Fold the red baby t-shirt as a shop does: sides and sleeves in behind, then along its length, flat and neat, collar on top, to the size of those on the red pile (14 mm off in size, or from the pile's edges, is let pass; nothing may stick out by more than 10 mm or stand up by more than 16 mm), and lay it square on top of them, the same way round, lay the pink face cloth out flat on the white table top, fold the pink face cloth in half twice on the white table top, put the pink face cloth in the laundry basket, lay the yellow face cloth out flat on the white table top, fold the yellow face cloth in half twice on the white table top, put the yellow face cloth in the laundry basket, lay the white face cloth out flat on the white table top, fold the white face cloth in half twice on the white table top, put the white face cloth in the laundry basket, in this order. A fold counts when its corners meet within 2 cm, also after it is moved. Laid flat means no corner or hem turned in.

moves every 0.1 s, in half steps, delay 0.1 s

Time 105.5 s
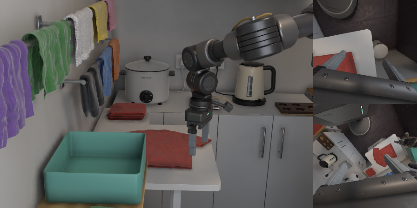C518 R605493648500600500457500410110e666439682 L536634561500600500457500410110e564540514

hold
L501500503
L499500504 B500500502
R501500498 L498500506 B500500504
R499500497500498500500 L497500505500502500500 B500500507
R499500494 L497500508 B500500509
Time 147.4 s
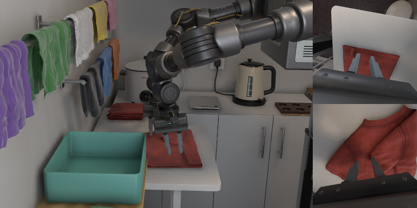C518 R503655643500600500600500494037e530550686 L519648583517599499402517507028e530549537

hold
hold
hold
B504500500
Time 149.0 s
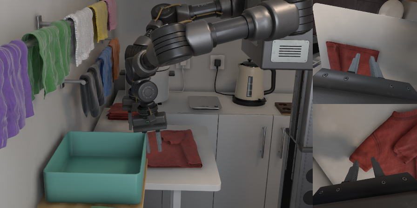C518 R484650644499600500600501494037e509547688 L502647583516599499402516507028e511548536

hold
hold
hold
hold
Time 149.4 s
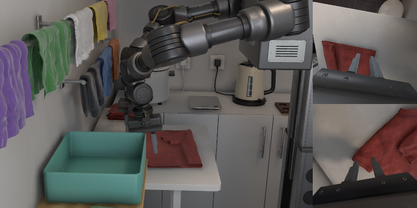C518 R480653644500600500600500494037e510548686 L498649583518598499402518507028e510548537

R496498502499498502496 L500504500500498507500
R476510503500494500494 L483518500501494513500
R463518504500494500500 L474528499500492517500
R464516502500494500497 L476526500500492517500
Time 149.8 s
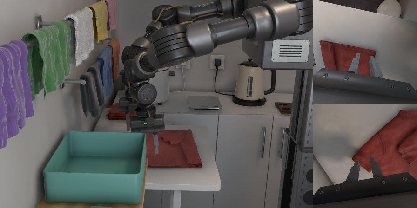C518 R479653644500600500600500496031e510548685 L498650583512599500401512504028e511549537

R471510504500494500500 L481524499500494517500
R475508505500492500500 L486520503500494517500
R485514504 L492522502499496512500
R493520500 L494524501
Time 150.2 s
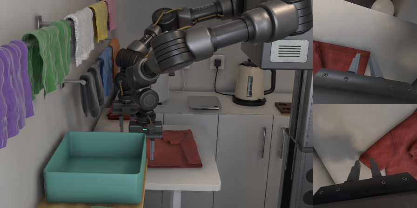C518 R474655645500600500600500500028e511551681 L494655583501600500400501500028e512552536

R497518501 L496518499
hold
hold
hold
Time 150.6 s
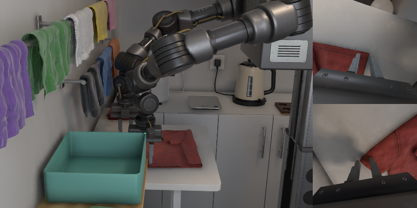C518 R473658645500600500600500501028e512553679 L493658583500600500400500500028e512554536

hold
hold
R497502501 L500502500
R497504501 L499506502
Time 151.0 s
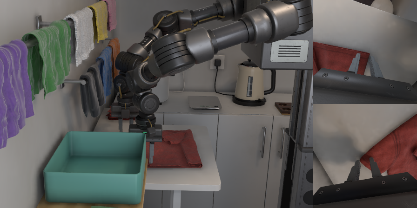C518 R473658645500600500600500501028e512553679 L493658583500600500400500500028e512554536

R500508500 L499508502
R500508500 L497508501
R497508501 L498508499
R497508501 L497508501
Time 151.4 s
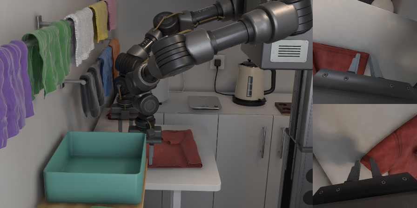C518 R473659645500600500600500501028e512554678 L493659583500600500400500500028e512555537

R497508501 L497508501
R497508501 L497508501500498500500
R497508501 L498508499
R499510502 L497508501
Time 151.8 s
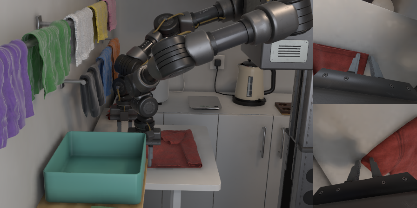C518 R472661645500600500600500501028e513556676 L492661583500600500400500499028e512556537

R500498500 L500500500
R500498500
hold
hold
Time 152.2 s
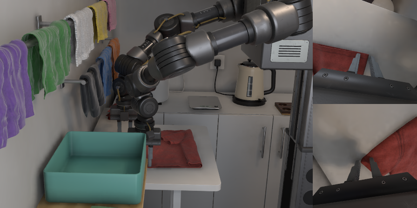C518 R472661645500600500600500501028e513556676 L492661583500600500400500499028e513557537

hold
hold
hold
hold
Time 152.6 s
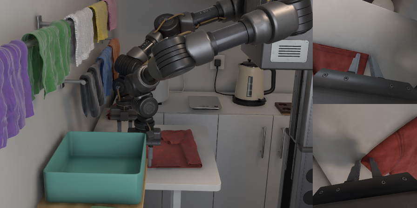C518 R472660645500600500600500501028e513556676 L492661583500600500400500499028e513557537

R500502500 L500502500
R500504500 L500504500
R500506500
R500508500
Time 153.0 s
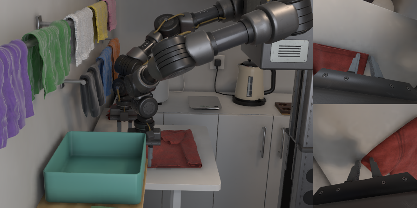C518 R472661645500600500600500500028e513556676 L492661583500600500400500499028e513557537

hold
R500506500502500501495 L500506500500500500496
R502506501 L502506501
R504506501499500502490 L503506499500500500492
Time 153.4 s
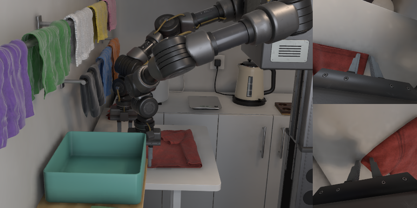C518 R472661645500600500600500500028e513557675 L492661583500600500400500499028e513557538

R504506501 L503506499
R503506499500500500497 L503506499500500500495
R504506501 L506506499
R504506501500500500497 L506506499502500501497
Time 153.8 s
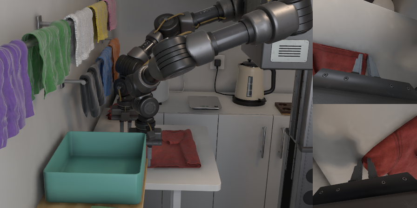C518 R473661645499600500600501500015e513556677 L493661583500600500400500499015e513557537

R507506500 L506506499
R507506500500500500494 L506506499500500500494
R509506501500500500494 L508506498500500500494
R507506500500500500495 L508506498
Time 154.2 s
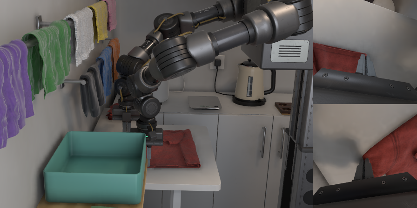C518 R474661645499600500600501500003e513556678 L494661583499600500400499499003e513557536

L508506498
hold
hold
hold
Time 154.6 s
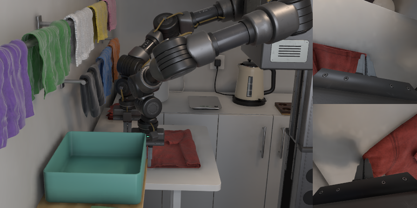C518 R475661645499600500600501500002e512556679 L495661583499600500400499499003e513557536

hold
R504482501499500504500 L500498500498502503500
R507458500500500510500 L500490500499502509500
R512440501500500514500 L502484501498502513500
R523438502501500516500 L504482501499500516500
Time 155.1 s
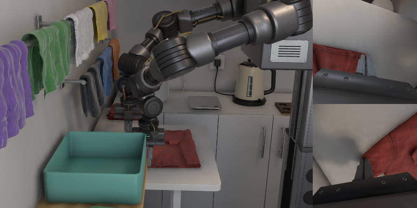C518 R475658645496600500600504500002e511552683 L495660583497600500400497500003e513557535

R533444501500500517500 L507482500499500516500
R537448499500500517500 L508482498501500516495
R542454500499500516500e494462533 L510482500501500516500
R544460499500500514500 L512484501501500516500
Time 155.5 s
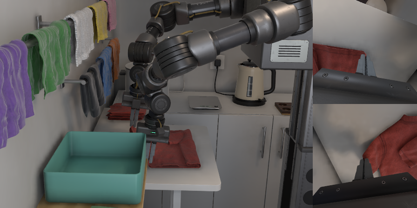C518 R481646645484599500599516500002e509544693 L496657583486599499401486500003e514555532

R548466501499500516500 L514488500499500516500
R553470500500500517500 L516488499499500516500
R555476502500500517500 L517490500499500516500
R556482500500500517500 L517492500499500516500
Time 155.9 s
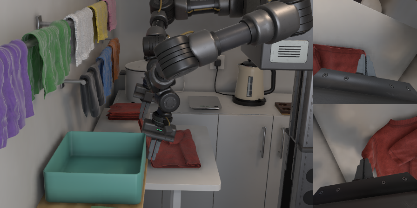C518 R490639645473596499596527500002e508539697 L499654583476597499403476500002e514555530

R558490501501500516500 L519496501499500516500
R559496499501500516500 L519496501500500517500
R558502501501500516500 L519498501501500516500
R558506501500500517500e504516442 L520500499501500516500
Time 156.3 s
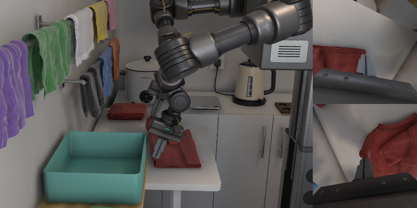C518 R501636645463593500593537500002e508539694 L502653583465594499406465500002e515557530

R558512501500500517500e505508419 L520502499499500516500
R556518500500500517500e511506396 L519504501499500516500
R553524500500500517500e520512380 L517506500499500516500
R550528501501500516500e531522375 L517508500500500517500
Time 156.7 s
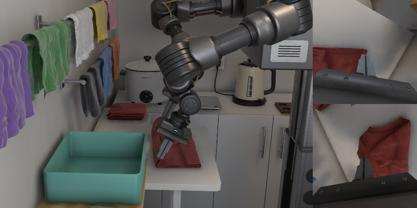C518 R512638646453588499588547500002e509541679 L506653583456590499410456500002e515561532

R547534499500500510500e534534399 L516510499500500517500
R544538499e531546434 L517512500499500516500
R538544502 L513512502499500516500
R534548504 L512514504500500514500
